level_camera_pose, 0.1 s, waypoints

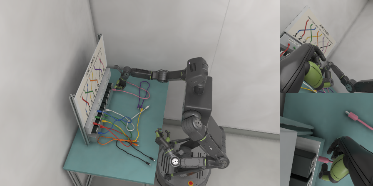R -239 1697 1454, -61 59 -53, 17 75 64, 16, tips 17 25 107, 17 69 108, 7 43 74, -10 40 67, -22 39 60. L 131 1497 937, 10 -9 99, 87 49 -5, 17, tips 17 -25 106, 17 -69 108, 6 -44 75, -10 -40 66, -21 -39 59. Base. Camera 1746, -1 77 64, 100 2 0
R440924613439559447517575564016t500500500i500500500m500500500r500500500l500500500 L533874484510491599587549495017t500500500i500500500m500500500r500500500l500500500 B500500500

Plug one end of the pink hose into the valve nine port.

R445919616444559442508573567017r500500499l500500501 L533874484511492599587549494017l500500499
